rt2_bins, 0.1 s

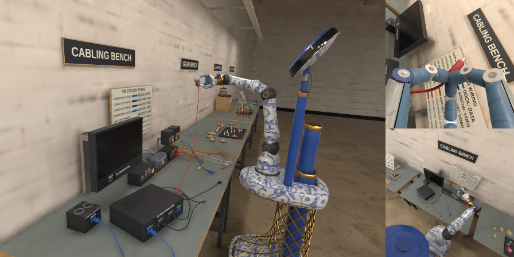R 565 61 615, 60 79 -11, 72 -48 50, 0, tips 0 -9 133, 4 3 130, -7 6 134. Base. Camera 106 1548 702, 29 -92 -24, -95 -32 6

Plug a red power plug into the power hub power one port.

0 128 127 146 133 124 116 211 128 128 128 128 128 128 128 128 128 128 128 128
